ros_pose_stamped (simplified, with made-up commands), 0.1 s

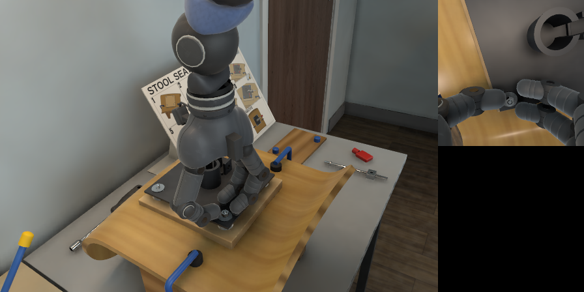R 495 -524 231, -2 0 -100, -93 -36 2, 11, tips 0 -18 158, 15 16 160, -15 16 160. Base. Camera 601 -107 625, -21 -81 -54, -95 29 -7
pose: {position: {x: 0.4954, y: -0.5239, z: 0.2310}, orientation: {x: 0.826, y: -0.564, z: -0.006, w: 0.007}}
gripper: {position: 0.0111}
thumb: {thumb_x: 0.0000, thumb_y: -0.0176, thumb_z: 0.1581}
index: {index_x: 0.0152, index_y: 0.0161, index_z: 0.1601}
middle: {middle_x: -0.0152, middle_y: 0.0161, middle_z: 0.1600}
base: {forward: 0.0000, left: 0.0000, turn_left: 0.000}

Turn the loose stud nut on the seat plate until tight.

pose: {position: {x: 0.4974, y: -0.5214, z: 0.2315}, orientation: {x: 0.926, y: -0.377, z: -0.003, w: 0.006}}
gripper: {position: 0.0113}
thumb: {thumb_x: 0.0000, thumb_y: -0.0170, thumb_z: 0.1582}
index: {index_x: 0.0152, index_y: 0.0161, index_z: 0.1596}
middle: {middle_x: -0.0152, middle_y: 0.0162, middle_z: 0.1599}
